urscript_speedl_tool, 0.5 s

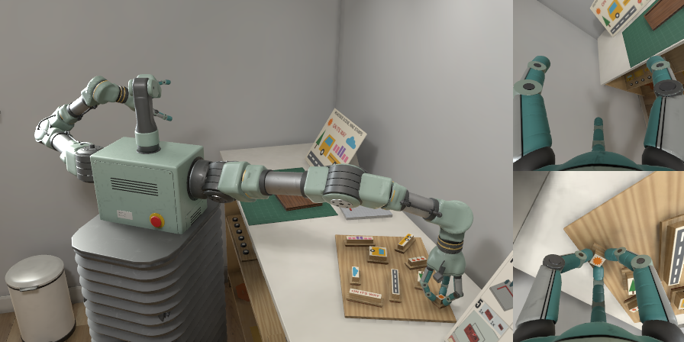R 472 812 1017, 0 100 0, -45 0 89, 22, tips 0 -19 147, 16 10 147, -17 9 147. L -358 481 1727, 74 37 56, 40 43 -81, 142, tips 0 82 147, 71 -41 147, -71 -41 147. Base. Camera 846, -1 40 92, 100 1 0

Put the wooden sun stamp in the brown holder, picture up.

speedl(in_tool([-0.001, 0.000, -0.023, 0.00, 0.00, 0.00]), a=5) # right
rq_move(246) # right
set_thumb([0.000, 0.002, -0.003]) # right
set_index([-0.006, -0.003, -0.003]) # right
set_middle([0.006, -0.003, -0.003]) # right
speedl(in_tool([0.000, 0.000, 0.000, 0.00, 0.00, 0.00]), a=5) # left
rq_move(0) # left
set_thumb([0.000, 0.000, 0.000]) # left
set_index([0.000, 0.000, 0.000]) # left
set_middle([0.000, 0.000, 0.000]) # left
set_base([0.000, 0.000, 0.000])
